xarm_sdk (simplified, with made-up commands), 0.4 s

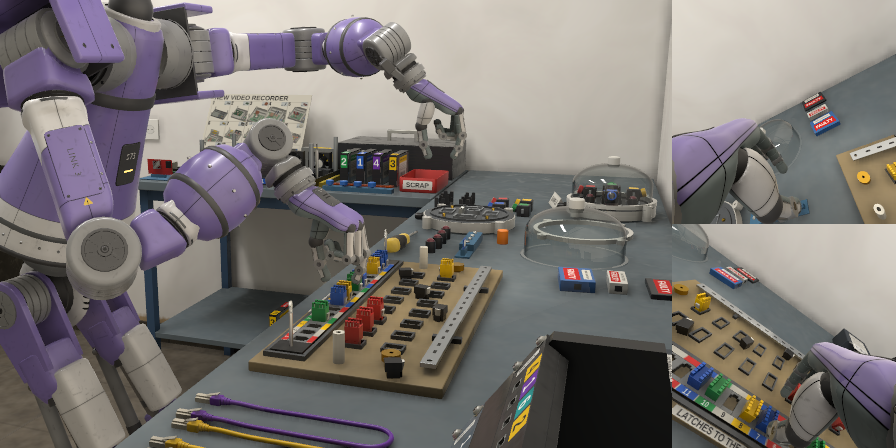R 440 -42 71, 4 1 -100, 100 0 4, 19, tips 15 23 124, 15 71 126, 7 43 73, -10 40 65. L 516 319 219, 0 0 -100, -97 -25 0, 19, tips 15 -23 125, 15 -70 125, 6 -43 74, -10 -40 66. Base. Camera 797 -1075 384, -32 92 -21, 94 33 0
right.set_servo_cartesian([440.4, -41.6, 71.0, 177.7, -0.3, 89.8])
right.set_gripper_position(169)
right.move_thumb(15.1, 22.8, 124.3)
right.move_index(15.3, 70.8, 125.6)
right.move_middle(6.6, 42.9, 72.8)
right.move_ring(-10.1, 40.2, 65.5)
left.set_servo_cartesian([516.1, 319.2, 219.4, -179.8, -0.2, -75.5])
left.set_gripper_position(170)
left.move_thumb(14.9, -22.6, 124.6)
left.move_index(15.5, -70.5, 125.1)
left.move_middle(6.5, -43.2, 73.9)
left.move_ring(-9.8, -40.4, 65.6)
base.move(0.0, 0.0, 0.0)

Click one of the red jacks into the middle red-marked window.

right.set_servo_cartesian([501.7, -74.9, 79.5, 176.8, -0.2, 90.6])
right.set_gripper_position(171)
right.move_thumb(15.0, 22.3, 124.3)
right.move_index(15.2, 70.5, 125.5)
right.move_middle(6.7, 43.0, 73.5)
right.move_ring(-10.1, 40.2, 65.6)
left.set_servo_cartesian([516.2, 319.2, 219.1, -179.8, -0.2, -75.5])
left.set_gripper_position(169)
left.move_thumb(15.1, -22.9, 124.2)
left.move_index(15.4, -70.3, 125.0)
left.move_middle(6.4, -43.9, 73.4)
left.move_ring(-9.9, -41.1, 64.9)
base.move(0.1, 0.0, 0.0)
